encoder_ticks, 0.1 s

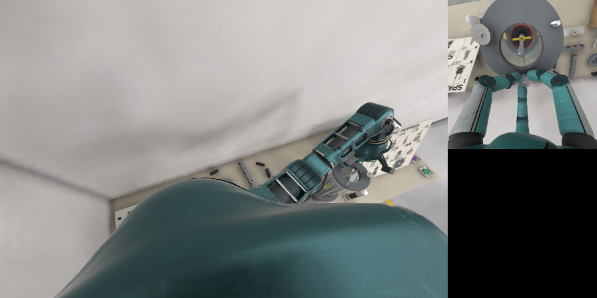R joints 73 47 69 -32 -90 -133, 186 -559 1102, 0 0 -100, 62 79 0, 16, tips 0 -11 150, 16 9 152, -17 10 152. Torso joints 825. Base. Head -20 62. Camera 90 -24 1700, 44 -16 -88, -34 -94 0
2884,2580,2833,1689,1025,539,16,0,-11,150,16,9,152,-17,10,152,825,0,0,2048,1821,2753

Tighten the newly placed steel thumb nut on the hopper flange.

2873,2596,2801,1651,994,617,21,0,12,135,-20,-12,123,19,-11,123,825,0,0,2048,1821,2753
